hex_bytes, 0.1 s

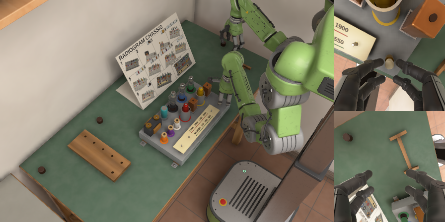R 323 1158 1251, 0 100 0, 50 0 -87, 64, tips 19 -40 146, 18 40 146, -18 40 146, -18 -40 147. L 277 1248 976, 0 100 0, 18 0 98, 22, tips 18 19 146, 18 -19 146, -18 -15 145, -18 15 145. Base. Camera 1341, 1 81 59, 100 -1 0

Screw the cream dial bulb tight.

8008008008008008007E38008008008008008008008008008008008008078337FE80080056ED378008008008008008008007EF80380080E801800800800
